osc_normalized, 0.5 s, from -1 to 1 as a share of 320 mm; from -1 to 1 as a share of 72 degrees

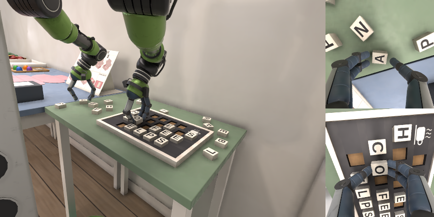R 292 35 40, 10 10 -99, 99 12 11, 31, tips 0 -24 145, 12 24 146, -12 24 146. L 234 400 33, 1 0 -100, -94 33 -1, 45, tips 0 32 146, 12 -30 147, -12 -30 147. Base. Camera -89 -453 296, 69 65 -32, 71 -70 9

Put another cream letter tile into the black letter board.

[0.007, 0.009, -0.018, -0.076, 0.049, 0.000, 0.74, 0.000, 0.000, 0.000, 0.000, 0.000, 0.000, 0.000, 0.000, 0.000, -0.001, 0.001, -0.022, 0.000, 0.000, -0.007, 0.30, 0.000, 0.000, 0.000, 0.000, 0.000, 0.000, 0.000, 0.000, 0.000, 0.000, 0.000, 0.000]
